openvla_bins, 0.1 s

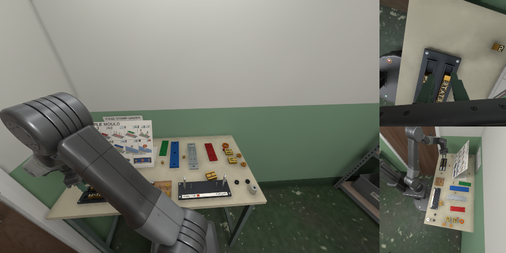R -514 289 657, 0 83 56, -42 -51 75, 28. Base. Camera 678, 0 -83 -56

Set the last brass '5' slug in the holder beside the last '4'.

119 121 138 127 100 109 66 128 128 128
